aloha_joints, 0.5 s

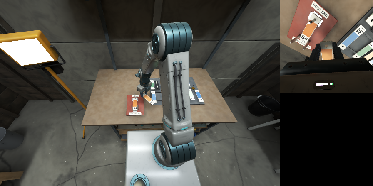R joints -11 34 3 119 -1 32 -27, 470 103 124, -7 0 -100, 66 -75 -5, 35. Torso joints 553. Base. Camera -4 148 794, 59 -2 -81, -3 -100 0
[-0.191, 0.586, 0.052, 2.070, -0.015, 0.558, -0.469, 0.32, 0.553, 0.000, 0.000, 0.000]

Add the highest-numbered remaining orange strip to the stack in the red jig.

[-0.378, 0.622, -0.057, 2.022, 0.232, 0.556, 0.104, 0.26, 0.553, 0.000, 0.000, 0.000]
